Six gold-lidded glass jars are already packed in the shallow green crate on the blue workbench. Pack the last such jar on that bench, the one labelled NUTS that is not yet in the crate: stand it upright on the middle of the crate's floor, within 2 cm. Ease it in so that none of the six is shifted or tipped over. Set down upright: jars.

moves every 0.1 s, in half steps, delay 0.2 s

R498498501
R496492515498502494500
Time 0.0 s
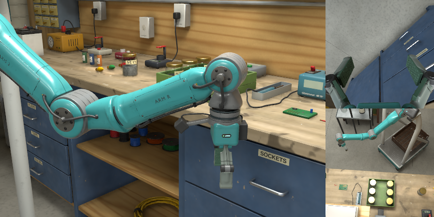C517 R531601443500600500502500600096

R491484537496504483500
R483476564495508475500
R478468585496510469500
R474462604499512467500
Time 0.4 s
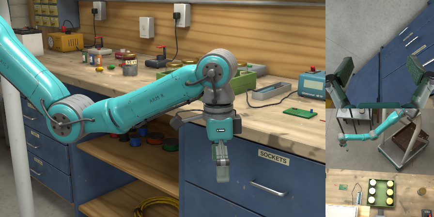C517 R528597453514599497506502600096

R472460615503514464500
R471460621508514466500
R470460624514512467500
R468460625516510470500
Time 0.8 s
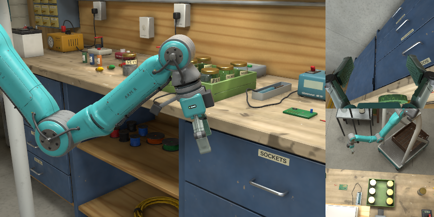C517 R522588478539592498516496599096

R468462625520510472500
R468464625523510477500
R468466625525508480500
R469468627530506484500
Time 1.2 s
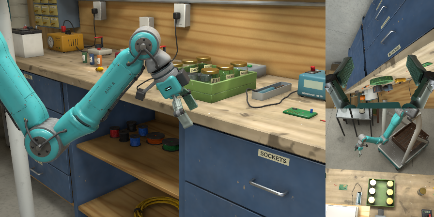C517 R516582502554584505521480596096

R468468628533504488500
R467470626533504492500
R466470629534502497500
R466472629534502501500
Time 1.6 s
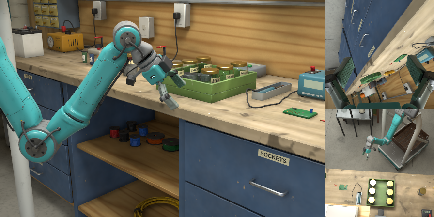C517 R507574533563575522523455586096

R466474629535502505500
R465476627534500511500
R463476628532498515500
R465478627531500518500
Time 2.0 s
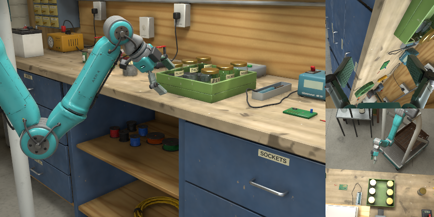C517 R500569560559571539528437573096

R464480630529500522500
R464480630527498525500
R463482628523498528500
R463484628520500530500
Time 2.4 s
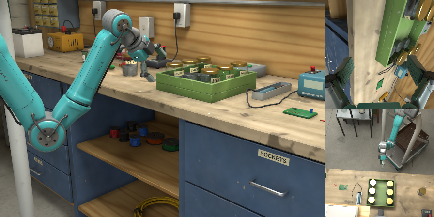C517 R493566585549571551538430561096

R463484628518500534500
R463486628513500534500
R462488627509500535500
R461488628507502536500
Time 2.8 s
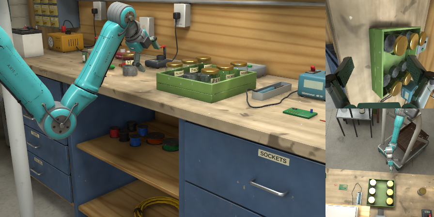C517 R485563612532574559555435552096

R462490627505502535500
R462492627500502536500
R462492627497504536500
R462492627495504535500
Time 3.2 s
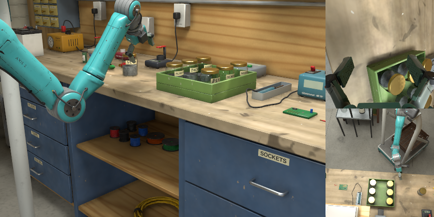C517 R476562640512579560571451550096

R462494627492504534500
R462496627489504534500
R461498625488506532500
R464498616487506528500
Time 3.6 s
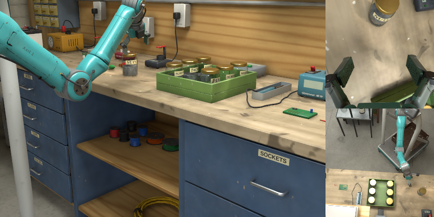C517 R468562668492584554583475550096

R468498603487504523500
R474498580491504518500
R479498558492504513500
R489498534
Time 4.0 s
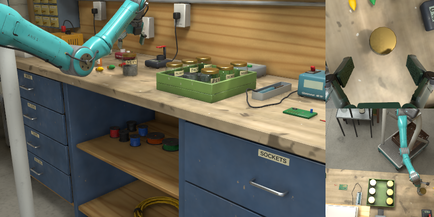C517 R461563690478586545587496549096

R495496513499502503500
hold
hold
hold
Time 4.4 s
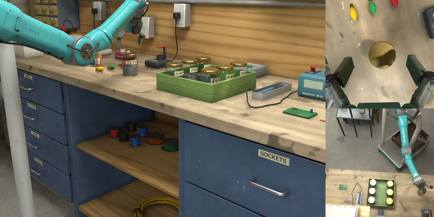C517 R460563694476587544588500548096

R497496499
hold
R496492498
hold
hold
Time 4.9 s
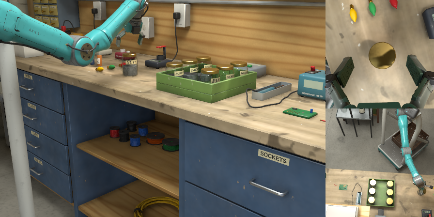C517 R459562695476587544588500548096

hold
R498516501
R497536507
R496554512
R496560512
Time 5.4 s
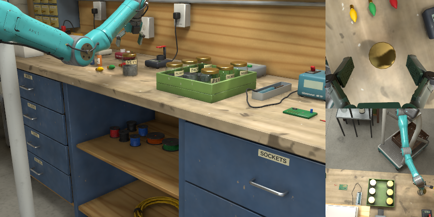C517 R459565695476587544588500548096

R497554509
R494538506502500499460
R495520503502500499460
R497510499500500500460
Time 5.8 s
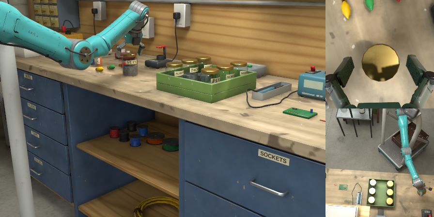C517 R459578698476587544588500548096

hold
R499498498500500500460
R497496499500500500460
R497496499501500497490
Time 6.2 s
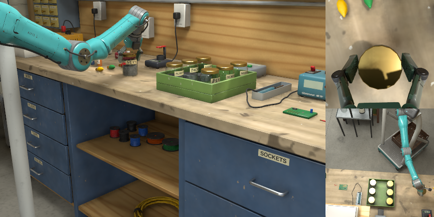C517 R459580698476587544588500548071

R497496499501500497490
R497498499500500500490
hold
hold
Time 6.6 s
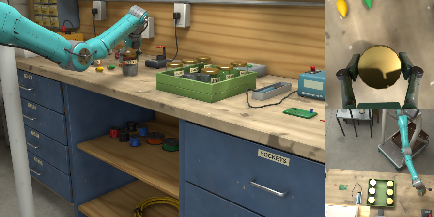C517 R459580698476587544588500548071

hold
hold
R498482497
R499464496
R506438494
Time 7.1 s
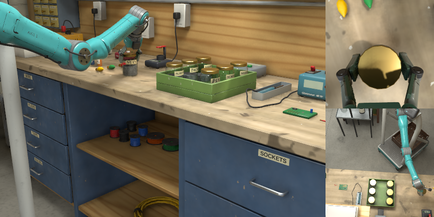C517 R459579698476587543588501548070

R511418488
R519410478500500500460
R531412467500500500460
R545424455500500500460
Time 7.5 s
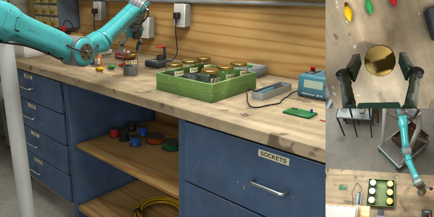C517 R462564696476587544588500548072

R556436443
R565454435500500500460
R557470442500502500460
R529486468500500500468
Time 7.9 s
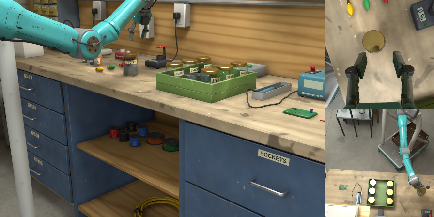C517 R476550683477586545588499547031

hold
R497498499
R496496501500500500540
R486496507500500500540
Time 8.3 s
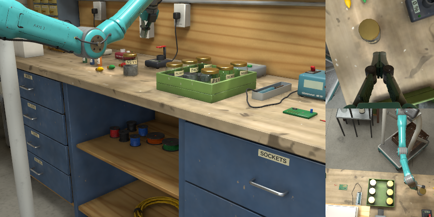C517 R478549681476587544588500547000

R472498519500500500540
R461502531500500500540
R452506540500500500540
R447518540500500500540
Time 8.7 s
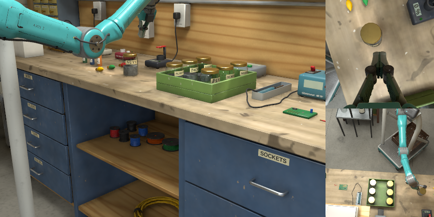C517 R473550685476586544588500548008

R449530539500500500540
R462540530500500500540
R473544518502500499531
R487538506
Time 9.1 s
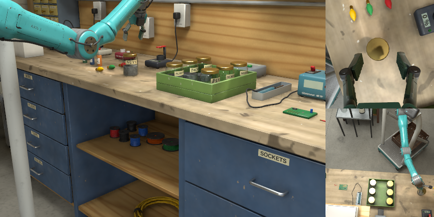C517 R463558694476587544588500548084

R494526502500500500500
R496510498
R496502498
hold
